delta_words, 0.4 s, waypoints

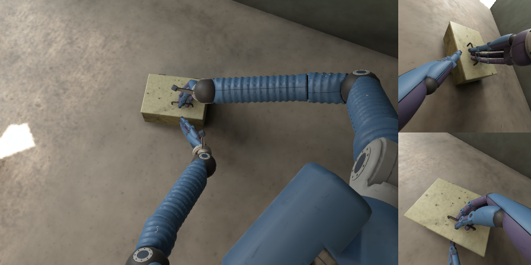R -136 1542 745, -49 85 -21, 15 32 94, 0, tips 16 38 144, 24 55 142, 6 51 141, -10 47 137. L -28 1559 677, 50 33 80, 81 -49 -31, 31, tips 62 -120 83, 27 -161 111, 4 -172 118, -18 -163 112. Camera 1667, -4 93 38, 100 4 0

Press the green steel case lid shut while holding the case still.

R left 1 down 4 near 3 ccw 1t501513498i496482492m500496498 L away 1 cw 1 close 1i502502502
